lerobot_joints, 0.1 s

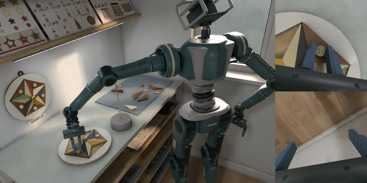R joints -43 38 -22 90 -163 36 -81, 39 -334 630, 0 2 -100, 95 33 1, 110. L joints 73 93 -141 49 113 -62 -51, -4 766 903, -54 3 -84, 5 100 1, 21. Torso joints 511. Base. Camera -926 670 1700, 84 -24 -48, -32 -95 -8
{"right_j1.pos": -43.0, "right_j2.pos": 37.8, "right_j3.pos": -22.0, "right_j4.pos": 89.7, "right_j5.pos": -162.9, "right_j6.pos": 35.9, "right_j7.pos": -80.8, "right_grip.pos": 100, "left_j1.pos": 72.9, "left_j2.pos": 93.1, "left_j3.pos": -141.2, "left_j4.pos": 48.8, "left_j5.pos": 113.1, "left_j6.pos": -62.1, "left_j7.pos": -51.3, "left_grip.pos": 19, "t1.pos": 510.5, "forward.pos": 0.0, "left.pos": 0.0, "turn_left.pos": 0.0}

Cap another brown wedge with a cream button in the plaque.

{"right_j1.pos": -43.0, "right_j2.pos": 37.8, "right_j3.pos": -22.0, "right_j4.pos": 89.7, "right_j5.pos": -162.9, "right_j6.pos": 35.9, "right_j7.pos": -80.8, "right_grip.pos": 100, "left_j1.pos": 72.0, "left_j2.pos": 91.8, "left_j3.pos": -143.0, "left_j4.pos": 48.0, "left_j5.pos": 116.0, "left_j6.pos": -60.9, "left_j7.pos": -52.0, "left_grip.pos": 0, "t1.pos": 510.5, "forward.pos": 0.2, "left.pos": -0.2, "turn_left.pos": 0.0}
